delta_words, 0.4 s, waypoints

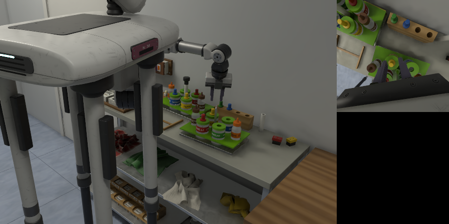R 227 540 1335, 2 97 24, 99 1 -12, 30. Base. Camera 709, 1 42 91, 100 -2 0

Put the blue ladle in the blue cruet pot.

R right 83 down 44 away 103 tipaway 0 B500500500
